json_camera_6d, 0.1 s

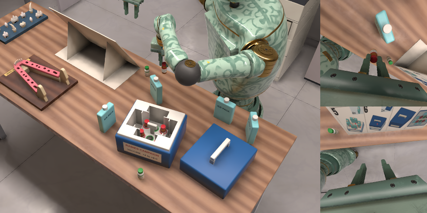R -139 -450 1718, -5 65 75, -87 -40 28, 44. L 19 -193 1578, 0 65 76, -97 -20 17, 19. Base. Camera 1215, 0 -66 -75
{"right": {"position": [-0.139, -0.450, 1.718], "rotation": [-0.482, 0.644, -0.594, -0.874, -0.396, 0.281], "gripper": 0.044}, "left": {"position": [0.019, -0.193, 1.578], "rotation": [-0.261, 0.731, -0.631, -0.965, -0.200, 0.168], "gripper": 0.019}, "base": [0.000, 0.000, 0.000]}

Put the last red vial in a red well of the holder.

{"right": {"position": [-0.140, -0.450, 1.718], "rotation": [-0.482, 0.644, -0.593, -0.874, -0.396, 0.281], "gripper": 0.044}, "left": {"position": [0.016, -0.193, 1.519], "rotation": [-0.210, 0.739, -0.640, -0.978, -0.166, 0.128], "gripper": 0.013}, "base": [0.000, 0.000, 0.000]}
